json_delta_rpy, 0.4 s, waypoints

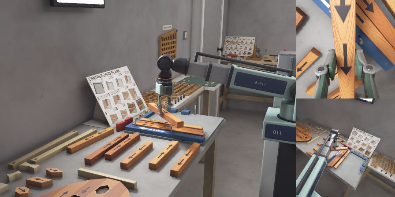R 230 -561 1003, 1 0 -100, -73 68 -1, 29. Base. Camera 1554 -31 1440, -88 -41 -26, -42 91 0

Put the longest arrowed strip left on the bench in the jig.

{"arm": {"position": {"x": -117.4, "y": -14.6, "z": -17.5}, "rotation": {"roll": -0.2, "pitch": 0.3, "yaw": 28.3}, "grip": 0.19}, "base": {"forward": -0.2, "left": 0.0, "turn_left": 0.0}}
